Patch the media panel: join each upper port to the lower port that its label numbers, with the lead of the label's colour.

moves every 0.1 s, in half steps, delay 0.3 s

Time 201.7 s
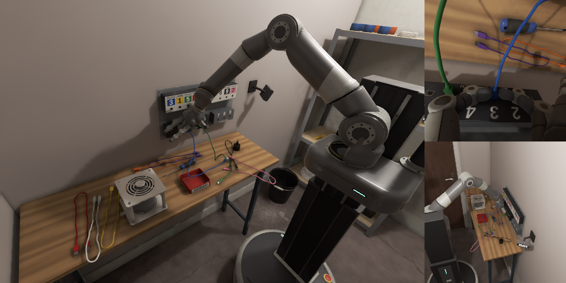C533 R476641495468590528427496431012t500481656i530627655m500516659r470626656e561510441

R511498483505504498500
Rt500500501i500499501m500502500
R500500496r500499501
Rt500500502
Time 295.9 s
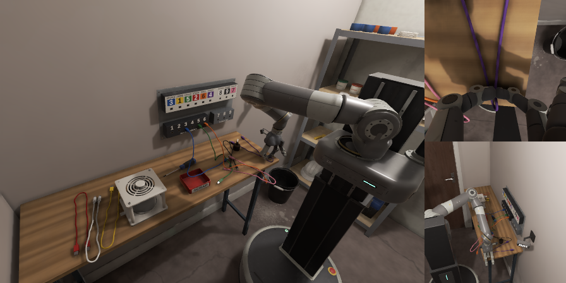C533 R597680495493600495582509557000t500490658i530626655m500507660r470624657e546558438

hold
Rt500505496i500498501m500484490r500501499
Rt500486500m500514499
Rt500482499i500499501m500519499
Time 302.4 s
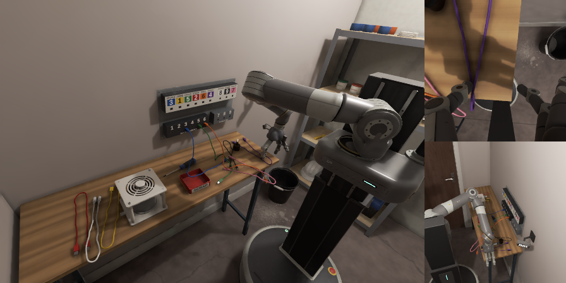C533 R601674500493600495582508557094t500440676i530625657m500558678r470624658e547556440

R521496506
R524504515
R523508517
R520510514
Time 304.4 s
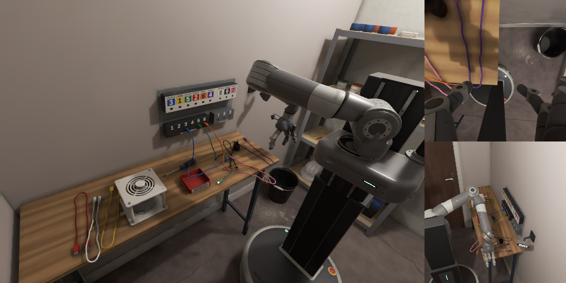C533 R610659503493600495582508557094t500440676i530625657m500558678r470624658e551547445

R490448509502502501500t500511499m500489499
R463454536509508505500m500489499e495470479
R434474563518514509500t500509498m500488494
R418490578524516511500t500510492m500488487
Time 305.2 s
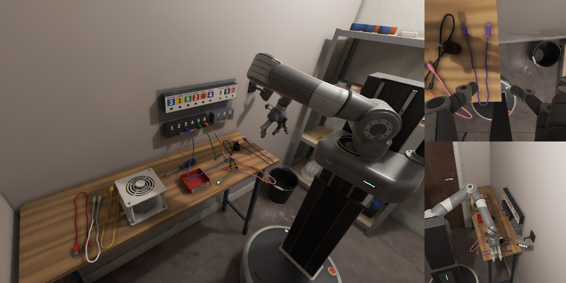C533 R595649518487599510587506549062t500454672i530625657m500539669r470623659e550541440

R424538572550518514500m500494500e467578450
R450558548539514510500t500503500m500495499
R476572525524508505500t500504502m500496500
R492572510514504503500t500508502
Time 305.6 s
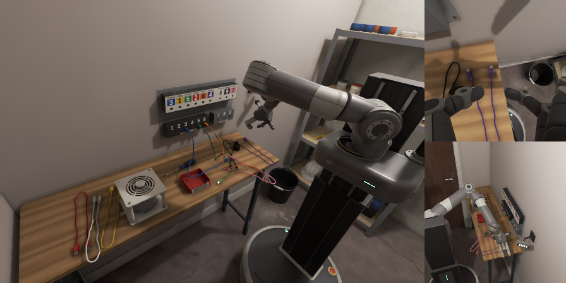C533 R576652537482590541593502537035t500468656i530625657m500527661r470623659e546545433

R499560502t500505501m500498500
R503534499t500504500
R503512499t500499500m500497499
Rt500503498i500497502m500491496r500499501
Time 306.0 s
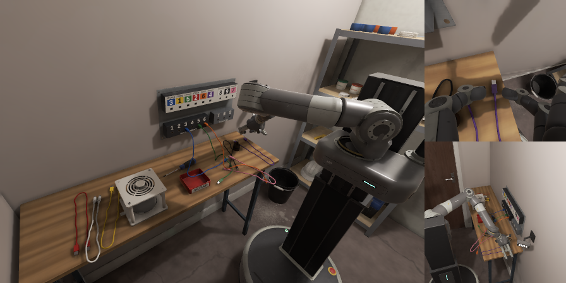C533 R571666543481582555595500532026t500473658i530625657m500522660r470623659e542563428

Rt500501499i500499500m500497499r500502498
Rt500502500i500501499m500502501
Rm500505502
Rr500503497
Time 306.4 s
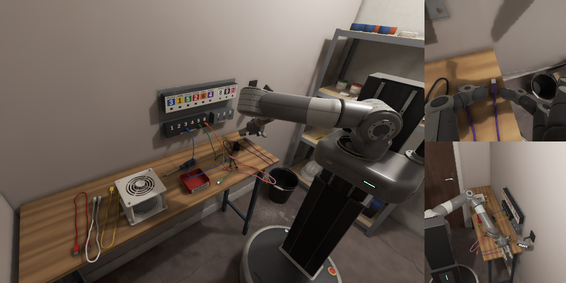C533 R571669543481581555595500532019t500475657i530623659m500517658r470622659e542566428

hold
hold
R500520500e500532494
R500540500e500560487
R500542500
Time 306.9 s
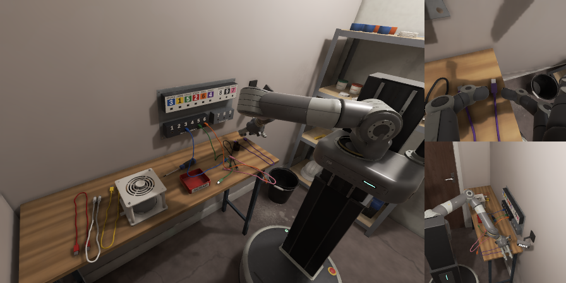C533 R571669543481581555595500532022t500476658i530625657m500521660r470622659e542566428

R500536500
R503530499
R503526499
R500514500
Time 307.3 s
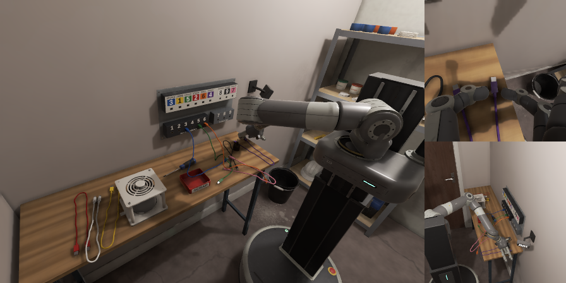C533 R571676543481581555595500532022t500476658i530625657m500521660r470622659e542575427

hold
hold
Rt500505501m500495501r500502498
hold
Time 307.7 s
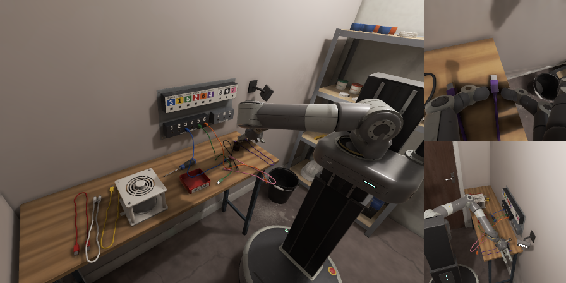C533 R571680543481581555595500532022t500476657i530625657m500521660r470622659e543579427

hold
Rt500503500m500495500r500503497
Rt500503500m500495500
Rt500502499i500498501m500494497r500503497
Rt500509494i500495505m500483489r500500499
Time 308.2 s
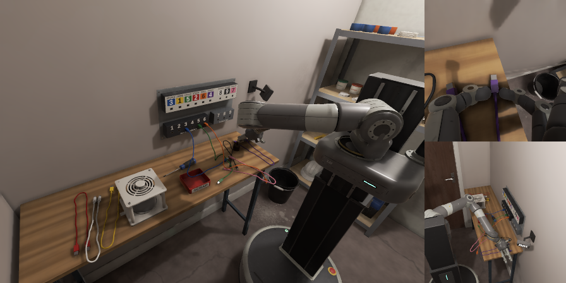C533 R571680543481581555595500532014t500480657i530625657m500517660r470621660e543579427

Rt500516490i500493506m500473481r500497503
Rt500517489i500492506m500472480r500494505
Rt500518489i500492506m500471480r500494505
Ri500492506r500493505
Ri500492505r500494504
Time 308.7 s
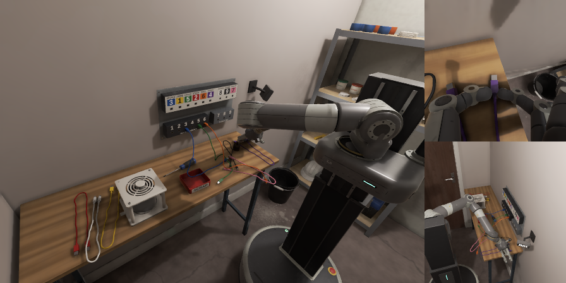C533 R571681543481581555595500532009t500482656i530621660m500514659r470618663e543579427

Ri500492505r500496503
R501490498i500492505r500495503
R501470498i500492505
R501446496501500498500t500517490i500492505m500472482r500498501
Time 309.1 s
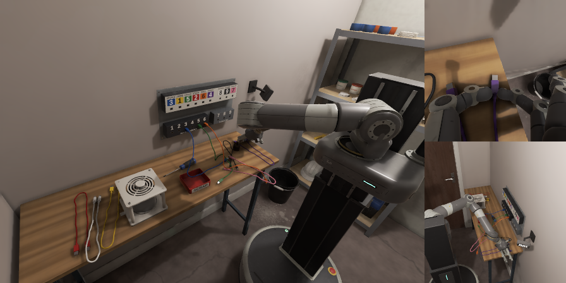C533 R571681543481581555595500532009t500482656i530611668m500514659r470610669e543579427

R505432491498500493500t500514492i500491504m500477486r500495503
R511420481497500486500t500511495i500492504m500482490r500493504
R518412468496500477500t500510495m500483491r500494503
R523408460494502470500t500512494i500496502m500480489r500498501
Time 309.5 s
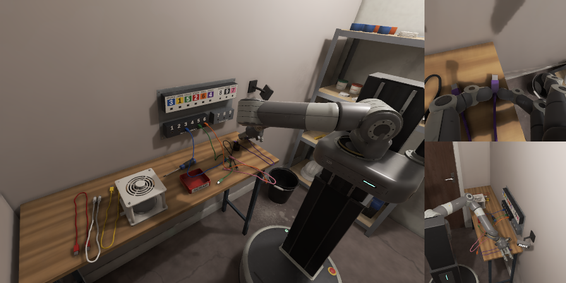C533 R571674542482581556595500532008t500482656i530601673m500514659r470605672e542575426

R526404454493504468500t500514492i500499500m500477486r500499500
R524402451492504465500t500516490m500474483r500499500
R522402451492506465500t500518489i500501499m500472481
R522402453493506466500t500519489m500471480r500498501
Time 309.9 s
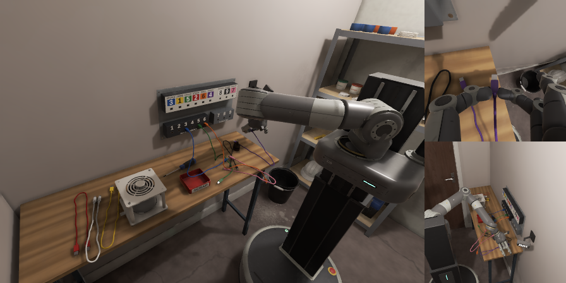C533 R575656536495585553594486532009t500482657i530594677m500514659r470599675e539562416

R522402453495506468500r500497501e500490430
R518400458496506471500e502498441
R514398462494506475500e503490450
R511396470497504480500e506482462
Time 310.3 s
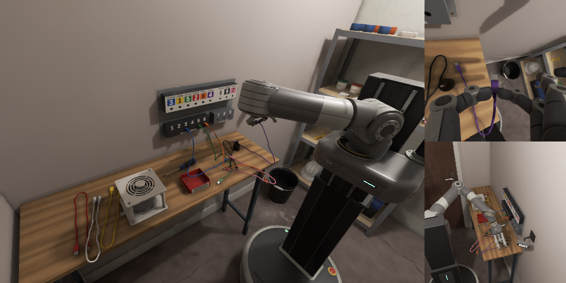C533 R581634525518586548589465530008t500482657i530593677m500514659r470598675e538552400

R508392477497504486500e506476477
R504390482497502490500
R500388489
R498388493500500496500
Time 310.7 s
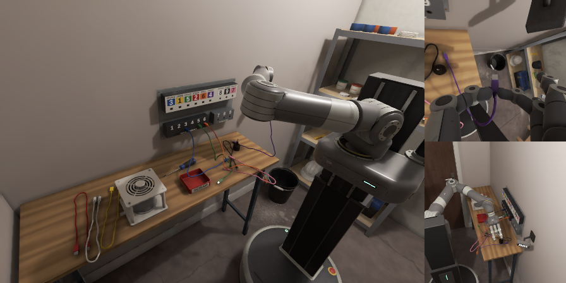C533 R584612516534582546582450528008t500483657i530594677m500514659r470595676e539549388

R500390494
R498390495e512456507
R497390497e513456511
R497390501499498497500e515452512
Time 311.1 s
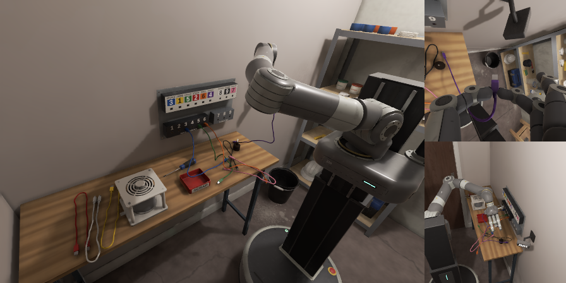C533 R585587513538581545580447528008t500483657i530594677m500514659r470595676e542539385

R499390504e518450515
R498390506e519450518
R496392505500498500500e523448519
R487418501e519460513
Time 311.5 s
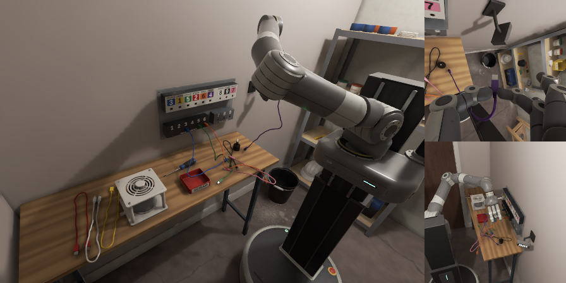C533 R584562512538581545579446529008t500483657i530594677m500514659r470595676e545529386

R472464496500498500500e508484501
R457516490500496500500e495512485
R448564485e484536473
R444588479500498500500t500517489m500472481r500499500e483548466
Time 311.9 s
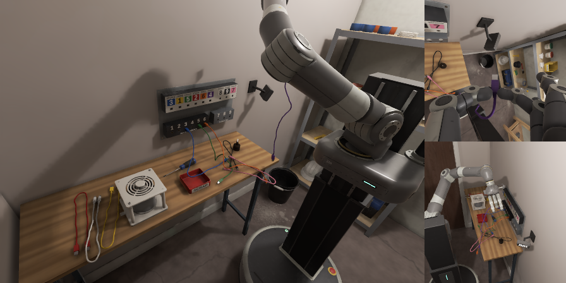C533 R583540513538581545579446530008t500483657i530594677m500514659r470595676e549518390

R437588475500496500500t500514492i500497501m500477485r500496502e484550462
R432582471t500512493m500480488e489546462
R430580470499498502500t500514492i500499500m500477486r500499501e492542465
R430578470499496502500t500516490i500501500m500474483r500501499e495538468
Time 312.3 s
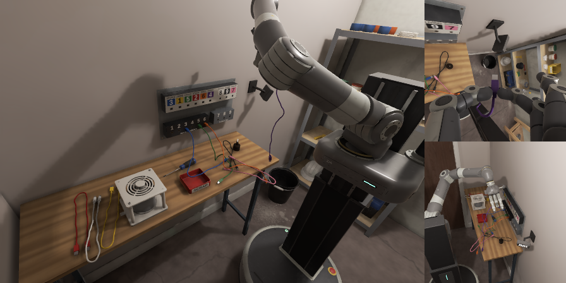C533 R572551510537581546578446532008t500483657i530594677m500514659r470595676e547525384

R428576469499496504500t500517489i500502499m500472480e497536469
R428576469498496506500t500515490m500474483
R428576469498494510500t500517489m500472480
R428576469498494516500t500518488i500501500m500470479r500501500
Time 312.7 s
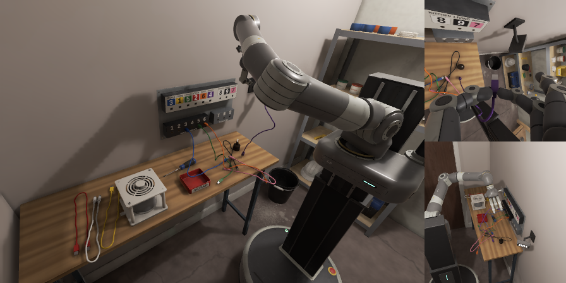C533 R556569504536581547578446533008t500482657i530592677m500514660r470593677e545535376

R428574469499494521500
R426574469498492523500i500501500
R426576469497492525500e506518472
R426576469497492526500e505518474
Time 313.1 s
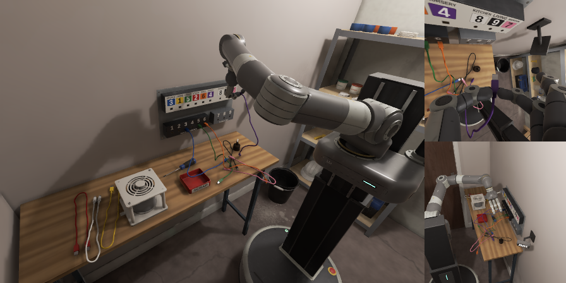C533 R540586497528583547580452536008t500482657i530593676m500514659r470594676e545541369

R429576472498492529500e506514479
R432578477496492533500e504514482
R435584480496492535500e502514488
R435586485495492537500
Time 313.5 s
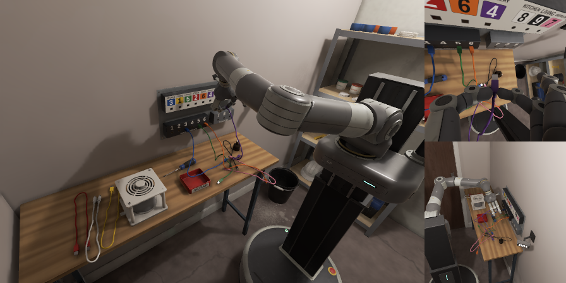C533 R523603490510588547585468542008t500482657i530594676m500514659r470594677e546545364

R436588487496494539500
R443580498498496535500
R451570512497496526500
R458554523498496518500
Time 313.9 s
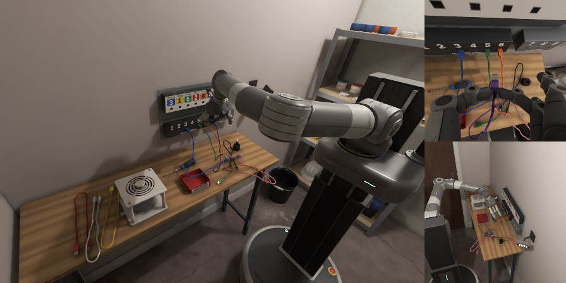C533 R507622485485588544588491547008t500482657i530594676m500514659r470594677e546548361

R467536531
R480518525t500520488m500469478e488524526
R493506512e494510515
Re499504502
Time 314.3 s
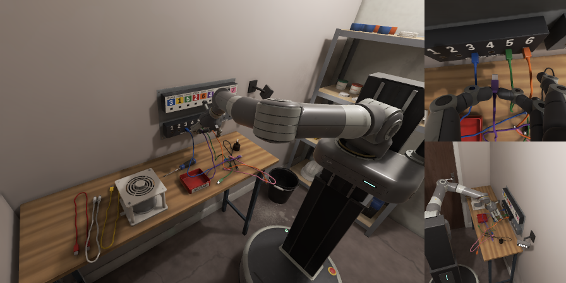C533 R495638487467585542587510549008t500483657i530594676m500514659r470594677e544553366

hold
Rt500518489i500499500m500470480
R499500502m500471480
Rt500519489i500504498m500469479r500504498
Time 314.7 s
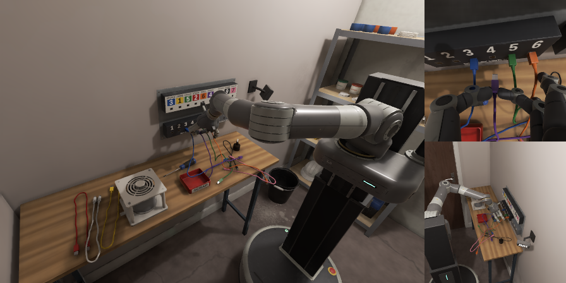C533 R493641490466584542586511549008t500483657i530595676m500514660r470594677e542556370

Ri500516491r500518490
Ri500519489r500519489
Ri500519488r500519488
Ri500515489r500517487
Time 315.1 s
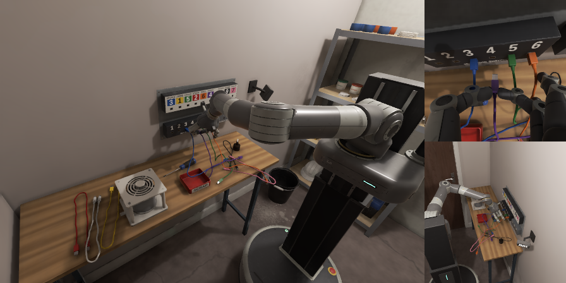C533 R493640490466584542586511549008t500483657i530595676m500514660r470595676e542556370

Ri500511492r500513489
Ri500508494r500509493
Ri500505496
Ri500504497
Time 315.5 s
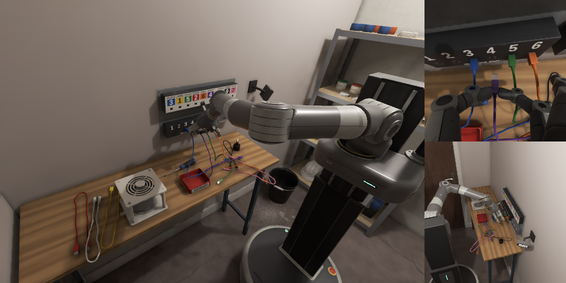C533 R493640490466584542586511549008t500483657i530616663m500514660r470617663e542556370

hold
hold
hold
hold
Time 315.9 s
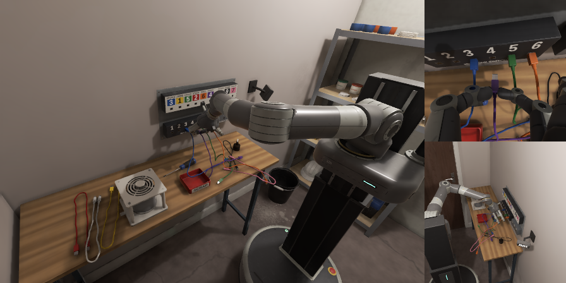C533 R493640490466584542586511549008t500483657i530625657m500514660r470626655e542556370

hold
R489498513504492495500
R480496527505486491500
R479498528505488493500
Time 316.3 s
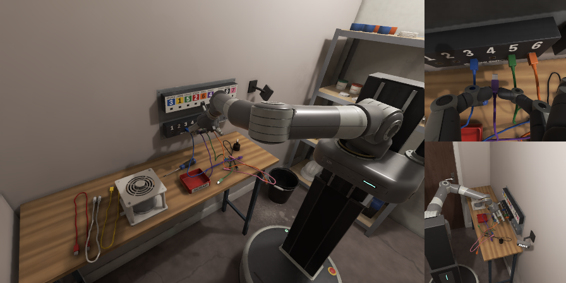C533 R493640490466584542586511549008t500483657i530627655m500514660r470626656e542556370

R482498525504494495500
R486498520503498499500
R487500517
R488502515
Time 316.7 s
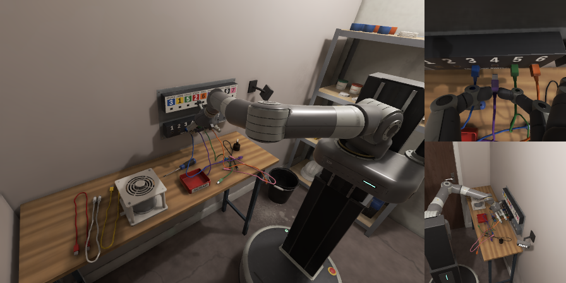C533 R489640495467584542583505556008t500483657i530626655m500514660r470626656e541558374

R490500511
R493502508
hold
hold
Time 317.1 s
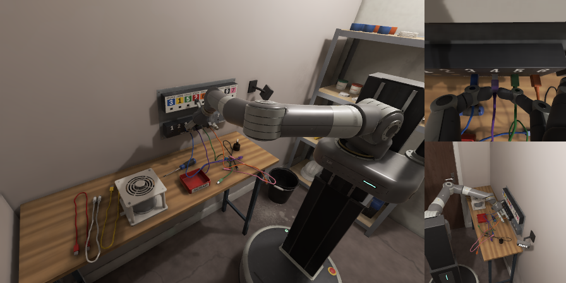C533 R487640498467584543583504556008t500483657i530626655m500514660r470626656e540559378

R495502507491498512500
R495502507483498522500
R495504507487500517500
hold
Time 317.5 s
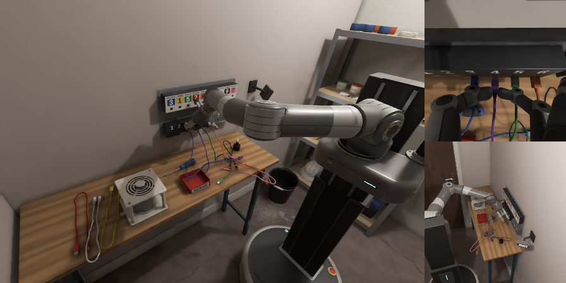C533 R486639499467584542582504557008t500483657i530626655m500514660r470626656e540559378

R493510506
hold
hold
R495510507488498515500
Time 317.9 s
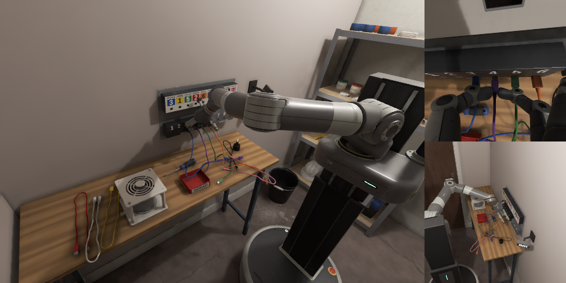C533 R487638499460584537582514556008t500483658i530626655m500514660r470626656e540554381

R495510507483498523500
R495514507487498519500
hold
hold
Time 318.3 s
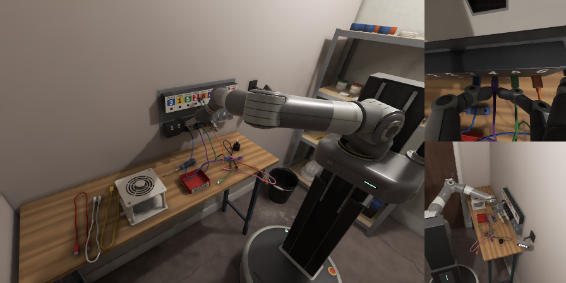C533 R487638499456583534581521555008t500482658i530626655m500513660r470626656e539553383

R492518505497500503500
R492518505500500500500
R492518504503498499500
R492516504502498501500
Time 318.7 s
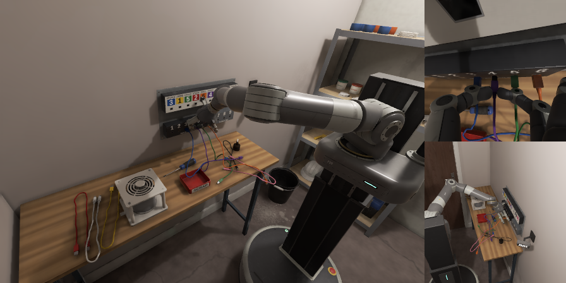C533 R487638499453582532580525555008t500482658i530626655m500513660r470626656e539550386

R492516505500500500500
R492514505501500498500
R492514505501498498500
R492512505503498499500
